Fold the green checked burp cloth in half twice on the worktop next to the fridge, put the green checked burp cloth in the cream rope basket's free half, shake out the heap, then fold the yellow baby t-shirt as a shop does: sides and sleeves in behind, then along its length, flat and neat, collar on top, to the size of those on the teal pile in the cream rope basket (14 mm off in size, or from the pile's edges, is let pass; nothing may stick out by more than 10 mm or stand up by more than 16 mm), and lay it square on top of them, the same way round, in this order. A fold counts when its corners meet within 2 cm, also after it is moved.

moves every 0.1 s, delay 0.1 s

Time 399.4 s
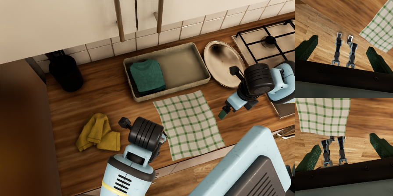C565 R579698328500600501581499558110e651671326 L500692287499600501582500558110e476665218

hold
B501501495
B503504481
B506507464
B508509450
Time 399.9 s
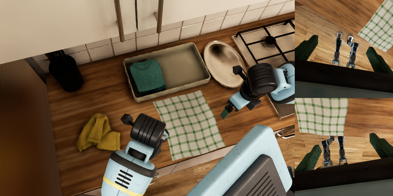C565 R583698329500600501583500555110e653671325 L502692291499600501584500554110e475665221

B510511440
B511512436
B511511439
B509509448
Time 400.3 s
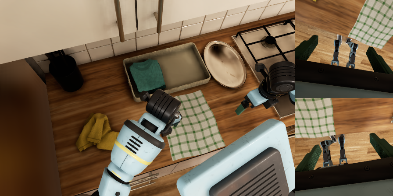C565 R599698330500600501592500539110e667671314 L512692307500600501592500538110e474665243

B506507460
B503504477
hold
hold
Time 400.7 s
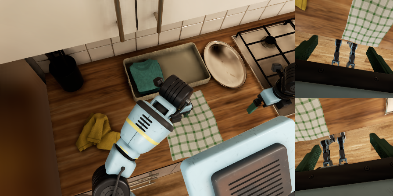C565 R608698329500600501596500529110e676671304 L520692316500600501596500528110e475665258

hold
hold
hold
R493505506500500500495 L499506506500500500495
R485511512500500500485 L498513512500500500485
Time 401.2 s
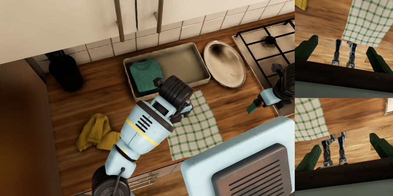C565 R608698329500600501596500530110e676671305 L520692316500600501596500529110e475665258

R478518519 L497520519
R474522523500500500489 L497525523500500500490
R473524524 L497527525
R473525524500500500490e474506513 L497527525500500500490
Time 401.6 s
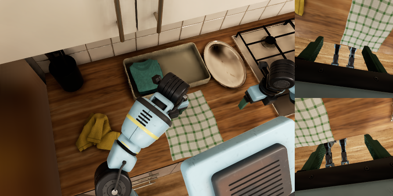C565 R599705337500600500596500530085e668673310 L518700323500600501596500529085e476669263

R474525525e473506512 L496527524
R474524525500501500490e473508512 L496527524500500500490
R474525525 L496528524
R475526525501500500492 L496529525500500500492
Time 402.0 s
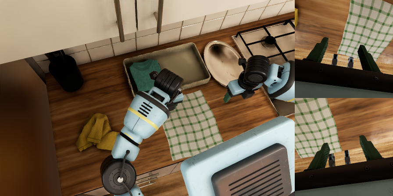C565 R589714346500600500596500529068e656676316 L517710333500600500596500529068e479675269

R477527524 L497530524
R477526524501500501492 L496529524500500500492
R477527525 L496530524
R477527526500500500493 L496531524501500500493
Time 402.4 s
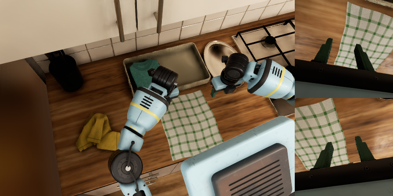C565 R578726357501600500596500529050e643683320 L516723343500600500596500529050e484683276

R478528525e464517504 L495531524
R479527524501500500495e465515501 L495530524500500500495
R481525522 L496529522500500500500
R484522519501500500497 L498525518501500500497
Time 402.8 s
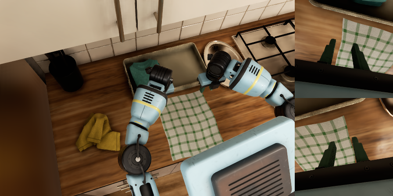C565 R567739369500600500596500529037e627690322 L513738356500600499596500529037e491692282

R488517515 L498518514
R492511510 L498512510
R497505505 L499506505
L500502501
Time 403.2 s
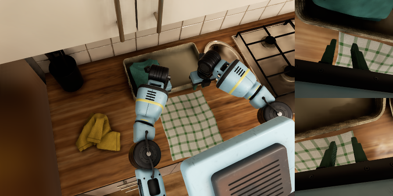C565 R561747376500600500596500529034e615697321 L512747362500600500596500529034e498699286

R500500500
hold
R500501500 L500501500
R500504499 L503504501
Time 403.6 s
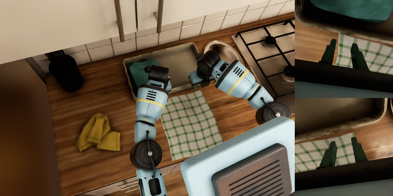C565 R561748376500600500596500529034e615698321 L512748362500600500596500529034e499699286

R500508496 L506509501
R500513495 L507514501
R500516496 L507516501
R499517497 L504516500
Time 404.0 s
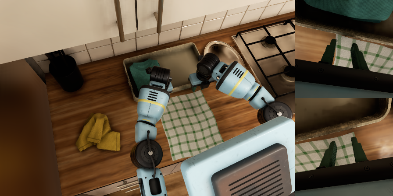C565 R561751375500600500596500529034e617699322 L514751363500600500596500529034e499701287

R500515499 L501515500
R500512500 L500511500
R500508500 L500508500
hold
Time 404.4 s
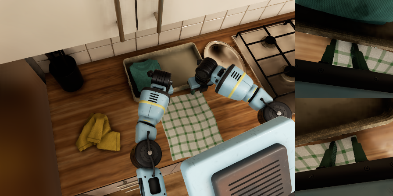C565 R561758375500600500596500529034e618702323 L515758363500600500596500529034e499704287

hold
hold
R500501500 L500501500
R500503500 L500502500
R500504500 L500503500
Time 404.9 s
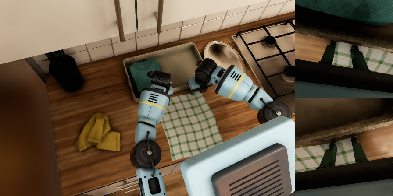C565 R561758374500600500596500529034e619702323 L515759363500600500596500529034e498705287

R500503500 L500504500
R500504500
hold
R500504500499500500500 L500505500
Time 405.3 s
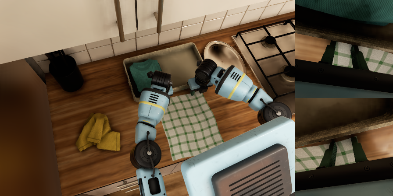C565 R561759374500600501596500529034e619703323 L515759363500600501596500529034e498705287

L500504500499500500500
hold
hold
R499504500500500500496 L500504500500500500496
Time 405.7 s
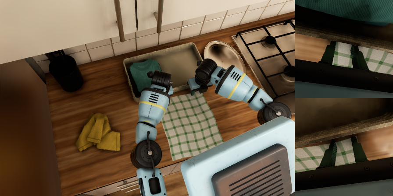C565 R561759374500600500596500529034e619703323 L515759363500600500596500529034e499705287

L501504500
R499504500500500500496 L501504501499500500495
R498504500 L502504501
R498504500500500500496 L502504501500500500497
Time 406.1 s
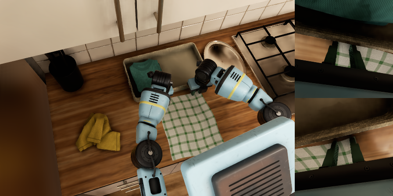C565 R560759374499600500596500529027e619703323 L516759363500600500596500529026e499705287

hold
R498504500499500500496 L501504501500500500495
R498504499 L502504501
R498504500500500500496 L502504501499500500496
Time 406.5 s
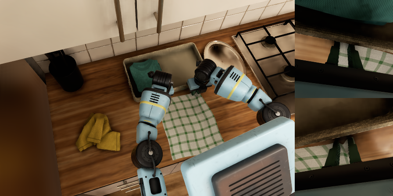C565 R560759374499600500596501528019e618703323 L516759363500600501596500529018e499705287

R498504500 L502504501
R498504500500500500496 L502504501500500500496
L502504501
R498504500500500500497 L502504501500500500497
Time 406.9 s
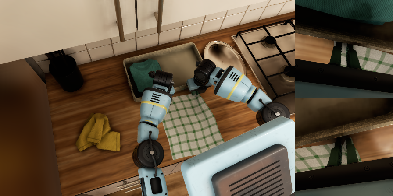C565 R559759374499600500596501529012e618703323 L517759363500600500596500529011e500705288

R498504500
R498504500500500500497 L502504501499500500497
hold
R498504500 L502504501
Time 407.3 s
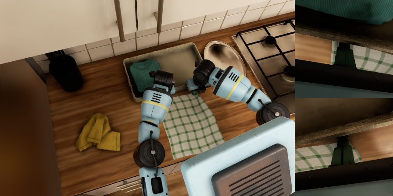C565 R558759374499600500596500529002e617703323 L517759363500600500596500529000e501705288

hold
L502505501
R499504501
L501504501
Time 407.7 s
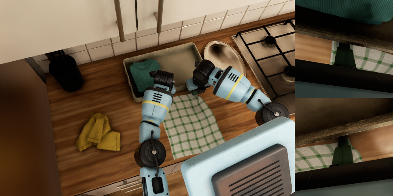C565 R558759373499600501596500529000e617703323 L518759364499600500596500529000e502705288

hold
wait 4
R499502501 L501503500
R499501501499500500507 L501501500500500499507
R499498500 L500499500
